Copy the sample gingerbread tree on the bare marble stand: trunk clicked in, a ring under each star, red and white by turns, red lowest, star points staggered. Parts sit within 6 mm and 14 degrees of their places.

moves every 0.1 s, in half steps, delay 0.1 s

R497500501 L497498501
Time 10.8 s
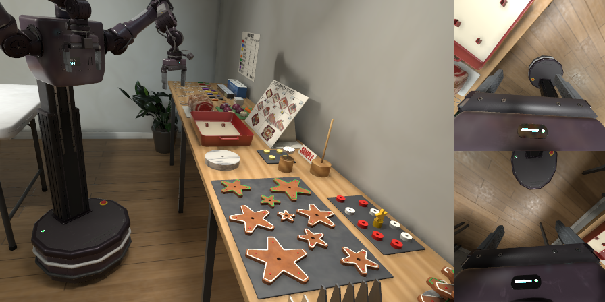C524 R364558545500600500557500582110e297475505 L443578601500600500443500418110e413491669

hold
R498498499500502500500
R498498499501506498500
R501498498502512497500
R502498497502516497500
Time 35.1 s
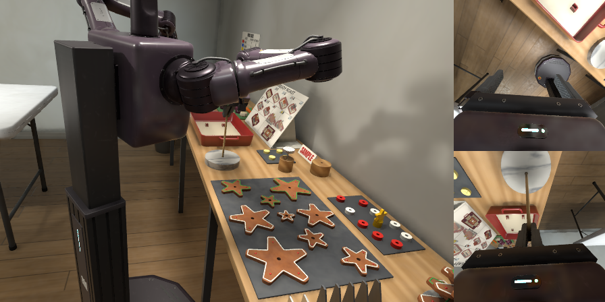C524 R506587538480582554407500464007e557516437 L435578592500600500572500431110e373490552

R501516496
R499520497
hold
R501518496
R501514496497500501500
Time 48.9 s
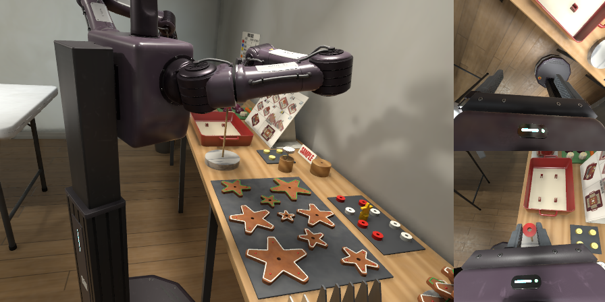C524 R506575536471571564591500542029e560521424 L435578592500600500572500431110e373491552

R499504497
hold
hold
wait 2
R499504497
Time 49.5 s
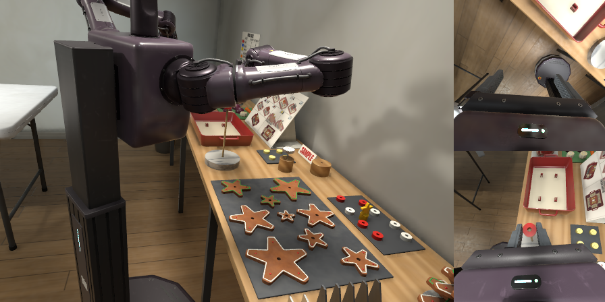C524 R506576536471571564591500542029e560522424 L435578592500600500572500431110e373491552

R499512497
R499528497
R499544497
R499568497
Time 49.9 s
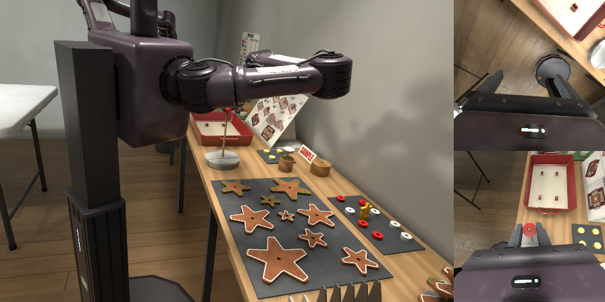C524 R506582536471571564591500542029e560525425 L435578592500600500572500431110e373491552

R499588497502500501500
R501598496
R501602496e503546514
R501602496
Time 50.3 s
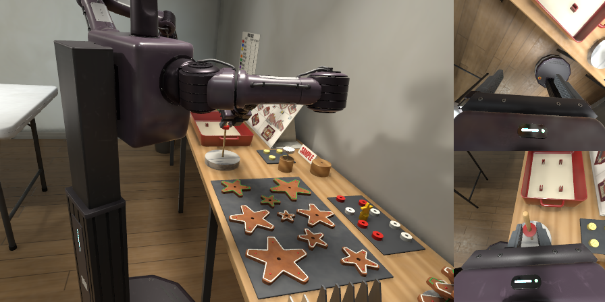C524 R506603536470571564591501542029e561535427 L435578592500600500572500431110e373490552

R501600496
R501596496
R499584497
R499560497
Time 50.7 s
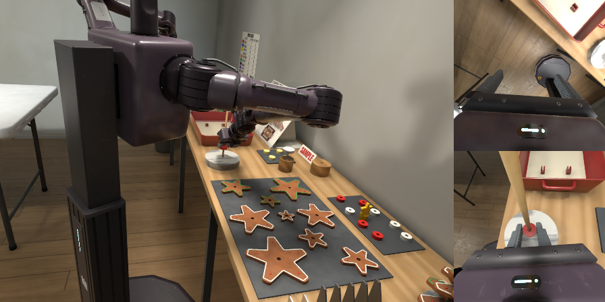C524 R506625536470571564591500542029e561546430 L435578592500600500572500431110e373490552

R501536496501500498514
R501516496
hold
hold
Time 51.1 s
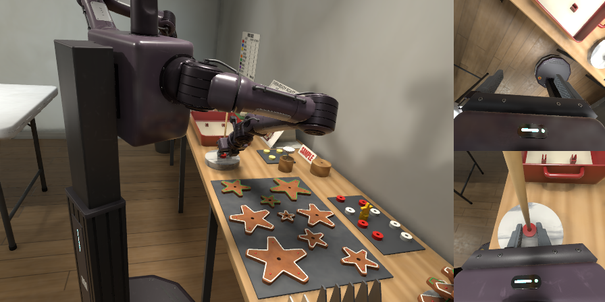C524 R506630536471571564591500542031e560549431 L435578592500600500572500431110e373490552

hold
hold
hold
hold
R507488483
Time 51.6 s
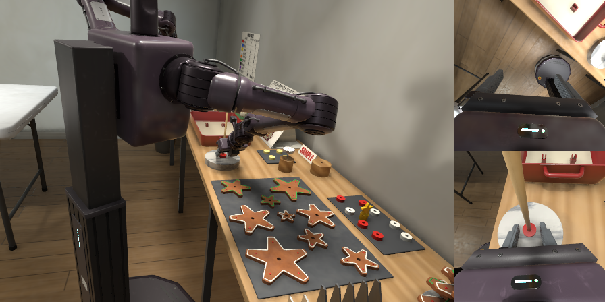C524 R506630536471571564591500542043e560548431 L435578592500600500572500431110e373490552

R516478463500500500514
R529466440500502500500e508470432
R539460425497506501500e502462419
R550472420492516497500
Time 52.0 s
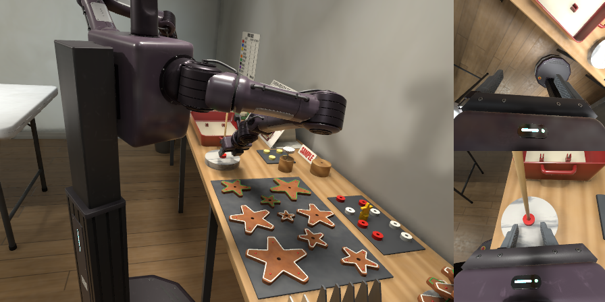C524 R512623524472572564592500540057e561543417 L435578592500600500572500431110e373491552

R556490422486524495500
R560502423483530496500
R561506425483532496500
R559506424483532496500
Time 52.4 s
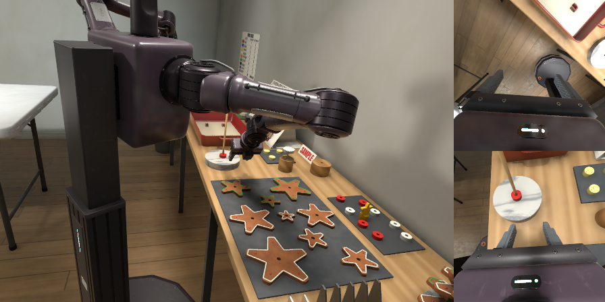C524 R525622508488579560598500520057e557540399 L435578592500600500572500431110e373491552

R558504423483532496500
R559504422482532498500
R559504424481530499500
R558504423483530500500
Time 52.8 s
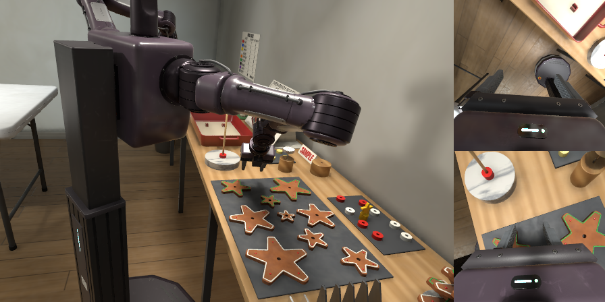C524 R537623491502586551600500496057e551539386 L435578592500600500572500431110e373490552

R556504422483532500500
R550504420482532502500
R545504417483532503500
R539504415485532504500
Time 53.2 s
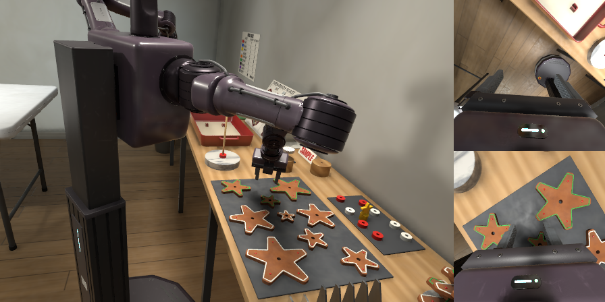C524 R548624473511592538596500472057e543539375 L435578592500600500572500431110e373490552

R533504413482532505500
R526504413484530506500
R521502410484532506500e459510464
R513502407484532509500
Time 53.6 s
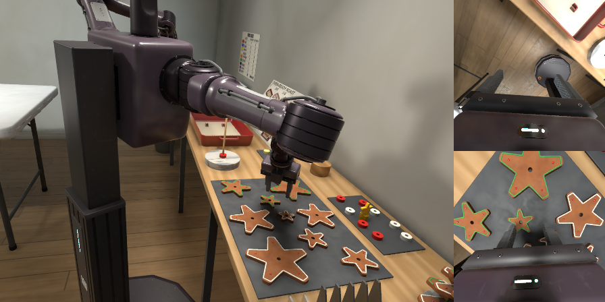C524 R554625454514596524587500450057e534540366 L435578592500600500572500431110e373490552

R510502408484530509500
R507504405486530510500
R507502405486532510500
R504502406488532511500
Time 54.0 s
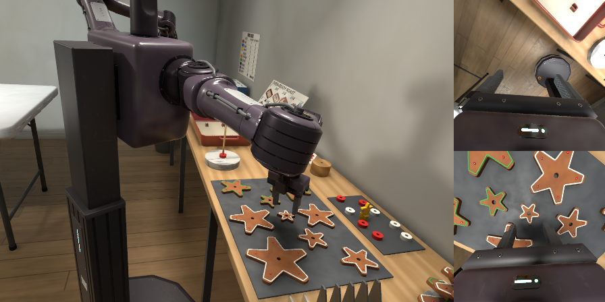C524 R555626433510599511572500431057e523541358 L435578592500600500572500431110e373490552

R506502407488530511500e468476480
R506502407488530514500e475456487 Le502500501
R505504409488530514500e480456491
R503508415489530512500e483460493
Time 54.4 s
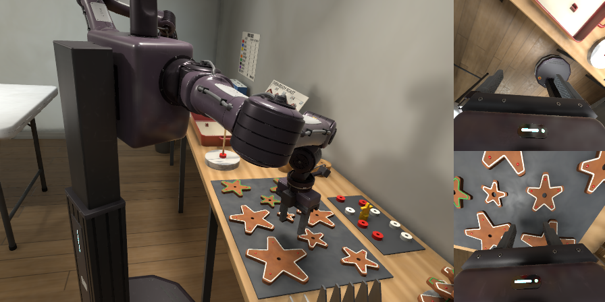C524 R556626413502600501554500416057e516534355 L435578592500600500572500431110e373491552

R503516425492526512500e493468500
R502526451495516507500
R500534476498508503500
R498522492
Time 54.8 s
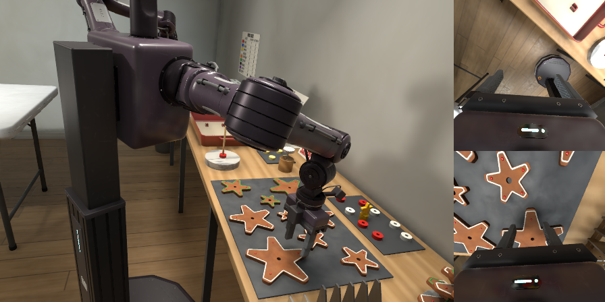C524 R557632401495600498542500409057e515530355 L435578591500600500572500431110e373491552

hold
hold
hold
hold
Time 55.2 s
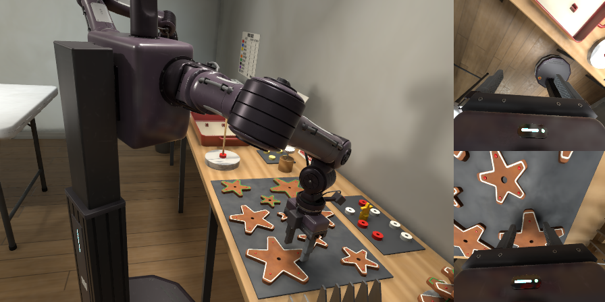C524 R557633401495600498542500409057e515530355 L435578592500600500572500431110e373491552

hold
R499500502
R498500503
hold
hold
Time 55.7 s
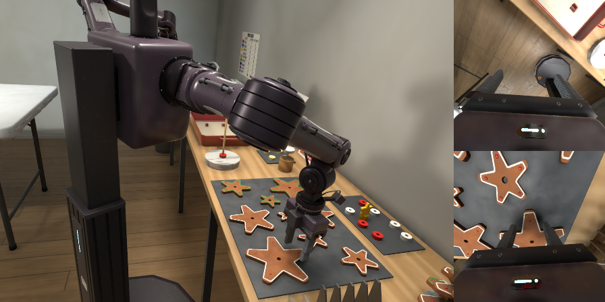C524 R557633402495600498542500409057e516530355 L435578592500600500572500431110e373491552

hold
R498502499
R499506497
R501510496
R498510496
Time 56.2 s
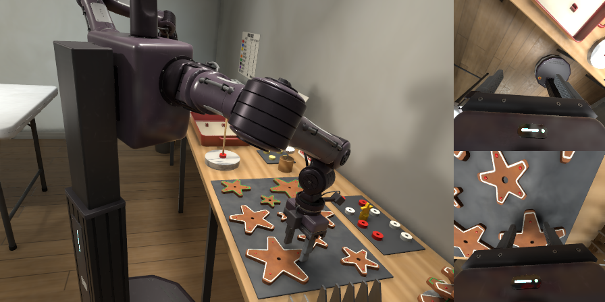C524 R557634401495600498542500409057e516530355 L435578592500600500572500431110e373491552

R498510496
R498508499
R500508500
R498508499
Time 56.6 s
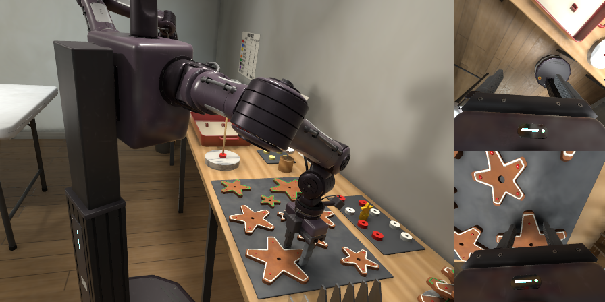C524 R557636401495600498542500409057e517530356 L435578592500600500572500431110e373491552

R498506499
hold
hold
R498498499500500500495
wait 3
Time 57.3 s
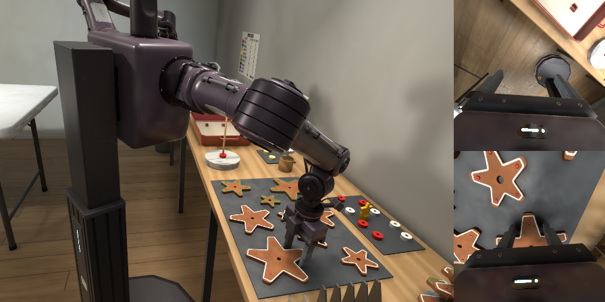C524 R557638401495600497542500409057e518530356 L435578592500600500572500431110e373491552

hold
R497498501501500498495
hold
R498500499500500500495
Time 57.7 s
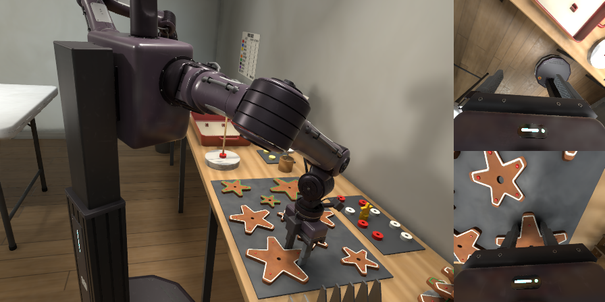C524 R557637401496600498542500409047e517530356 L435578592500600500572500431110e373491552

hold
R498500499500500500495
hold
R498500499500500500495
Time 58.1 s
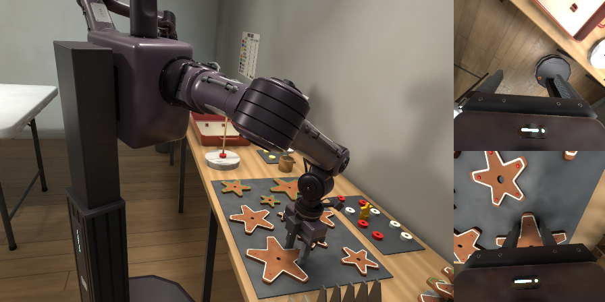C524 R557637401495600498542500409042e517530356 L435578592500600500572500431110e373491552

R498494499
R498476499
R501456506
R510440521500504500500
R512442547500506500500e529496515
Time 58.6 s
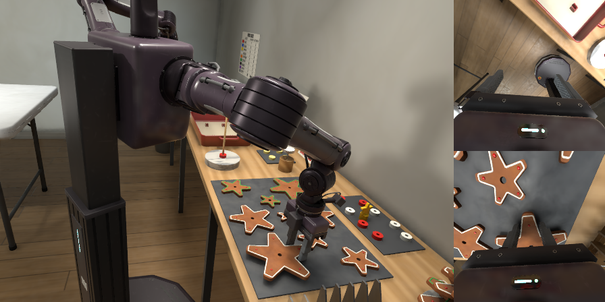C524 R557631402495600498542500409042e516529355 L435578591500600500572500431110e373491552

R499464575500506500500e553496529
R481486594499508502500
R471494599500508500500
R466494598500508500500
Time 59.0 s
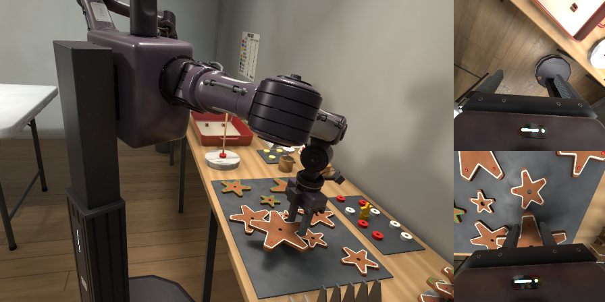C524 R557624419495600498536500407042e528531362 L435578592500600500572500431110e373491552

R465496597500508500500
R465496597500508500500
R464496599502508501500
R464496602502508501500e569524586 Le503498502
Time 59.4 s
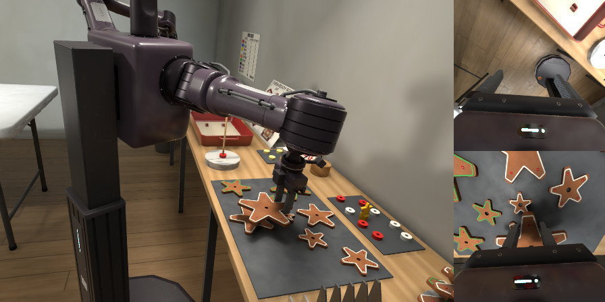C524 R550624441495600498531500405042e543539375 L435578592500600500572500431110e373491552

R465496600500510500500e567508600
R467494601500510500500e562494608
R462494598500508500500e551484610
R461488595500506500500e540468615 Le504496501
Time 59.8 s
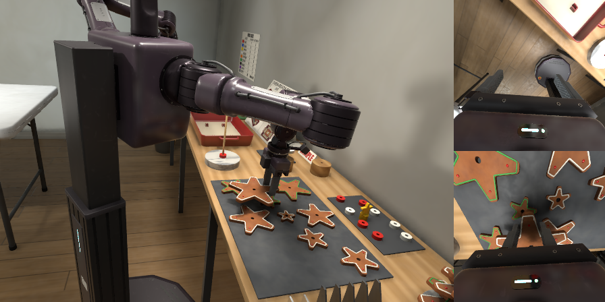C524 R543623464495600498524500403042e557539397 L435578592500600500572500431110e373490552

R461478592502506501500e526452615
R459466588e513438608
R457450577e500428595
R457434565500496500500e488418584
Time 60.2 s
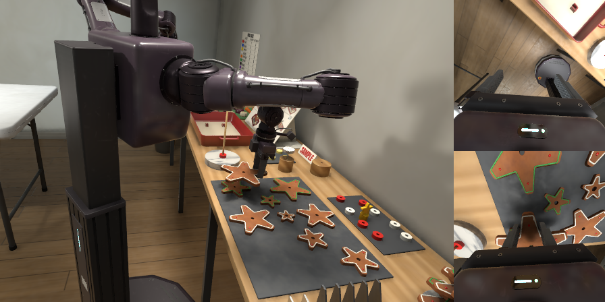C524 R535618484495600499521500402042e561526421 L435578592500600500572500431110e373490552

R458420551500492500500e476410566
R459412535499490502500e469410542
R462404520501490503500e462412520
R465402512502488501500e462422506
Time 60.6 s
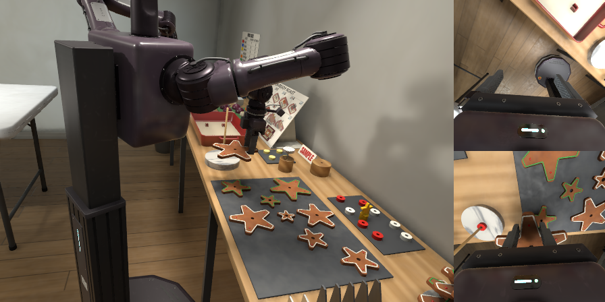C524 R526600495495600498526499403042e554506430 L435578592500600500572500431110e373490552

R465400508500486500500e460426499
R465402508499486502500e456432501
R462408520499490502500e451432508
R461428536e452444528
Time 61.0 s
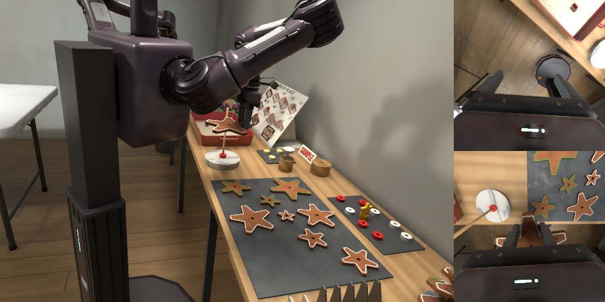C524 R519578498495600498535500406042e544490430 L435578592500600500572500431110e373490552

R460468562500506500500e463472562
R461500578500512500500e472496583
R468512575502510501500e476504578
R473508564502506501500
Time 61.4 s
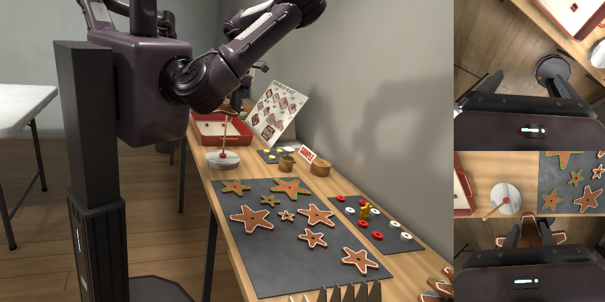C524 R510573513495600497531499405042e537486445 L435578592500600500572500431110e373490552

R477504552502504501500
R478506543
R486514527
R492518512
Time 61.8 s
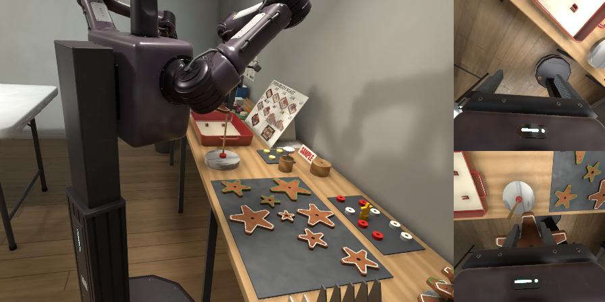C524 R505575525495600498529500404042e533488455 L435578592500600500572500431110e373490552

R499512502
hold
R501498496
hold
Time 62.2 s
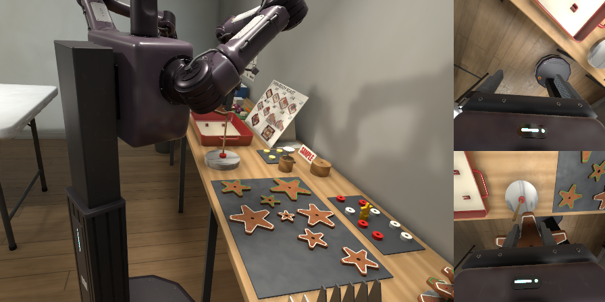C524 R505577526495600498529500404042e534489456 L435578592500600500572500431110e373490552

hold
hold
R501498496
R502498494
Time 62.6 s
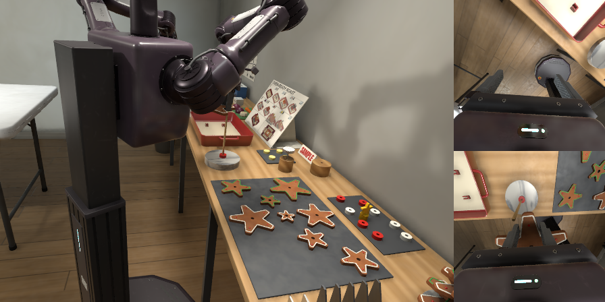C524 R505577526495600498529500404042e534489456 L435578592500600500572500431110e373490552

hold
hold
hold
hold
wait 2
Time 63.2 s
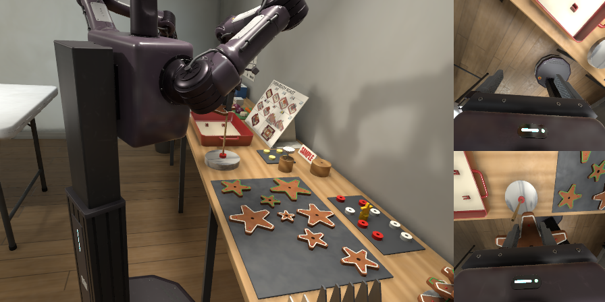C524 R505577526495600498529500404042e534489456 L435578592500600500572500431110e373490552

R510498507
R521498519
R530500528
R535500531
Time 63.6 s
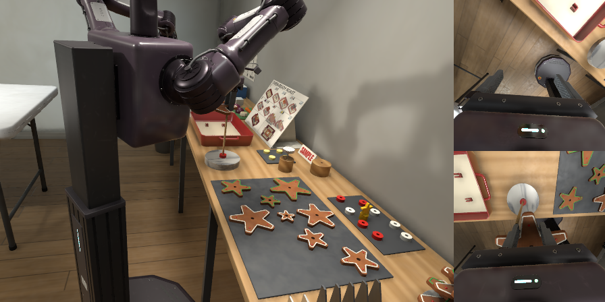C524 R509577530495600498529500404042e533489458 L435578592500600500572500431110e373490552

R535500531
R533498530
R531498526
R524500521
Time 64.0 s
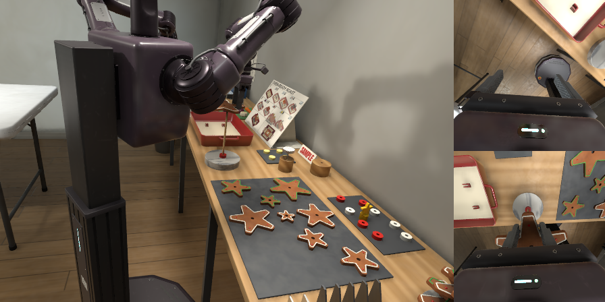C524 R517577537495600498529500404042e530490463 L435578592500600500572500431110e373490552

R514504512
R504508501
R501512496
R501512496
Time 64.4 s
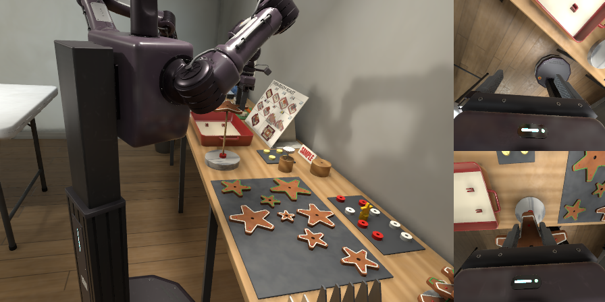C524 R519579539495600498529500404042e530492464 L435578592500600500572500431110e373490552

R499506497
hold
hold
hold
R499520494e499506509
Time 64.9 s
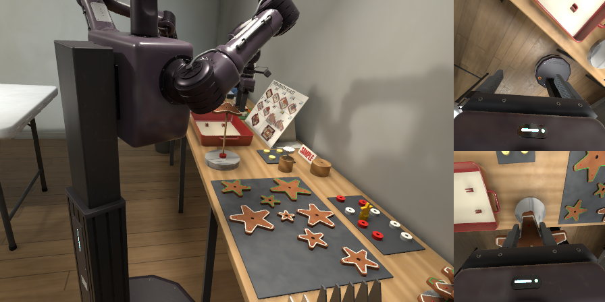C524 R519580539495600498529500404042e531492465 L435578592500600500572500431110e373490552

R499546494
R499568497
R499582497
R501588496
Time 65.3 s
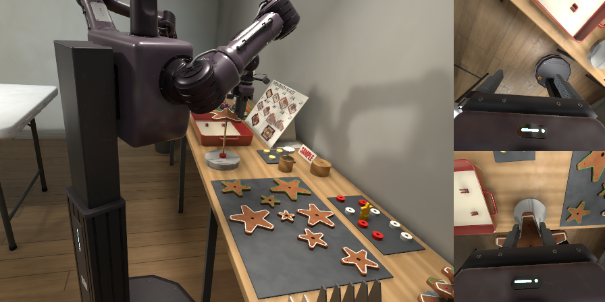C524 R519592539495600498529500404042e534499468 L435578592500600500572500431110e373490552

R499588497
R499588497
R501588496e501548527
R499586497
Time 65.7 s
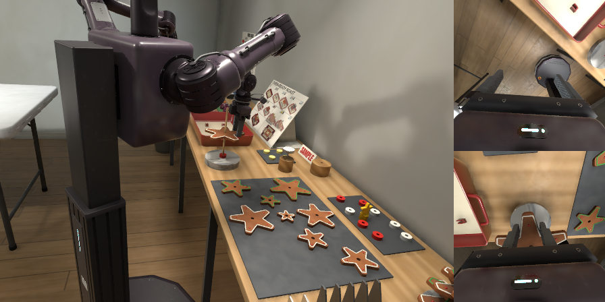C524 R519612539495600498529500404042e536509473 L435578592500600500572500431110e373490552

R499578497
R501560496
R499538497501500498514
R498516496
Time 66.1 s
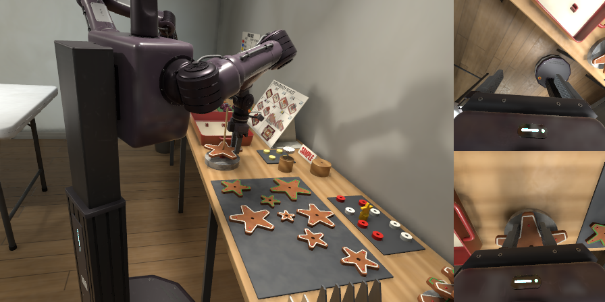C524 R519628539495600498529500404042e536518477 L435578592500600500572500431110e373490552

hold
hold
R499500497
hold
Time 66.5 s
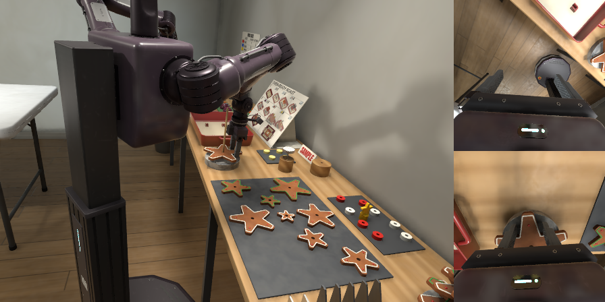C524 R519629539496600498529500404056e536518477 L435578592500600500572500431110e373490552

hold
hold
R509478497
R523458491
